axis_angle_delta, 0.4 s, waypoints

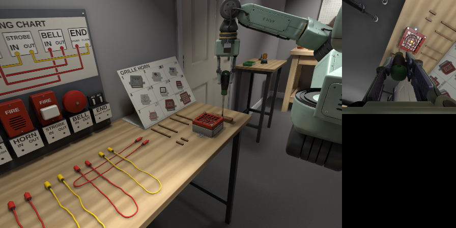R 600 -130 234, 0 0 -100, 80 60 0, 31. Base. Camera 131 483 449, 73 -52 -44, -60 -80 -6

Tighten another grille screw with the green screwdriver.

position: 0.1 0.3 -0.2; rotation: 0.00 0.00 -1.00 55.1; gripper: 2.2
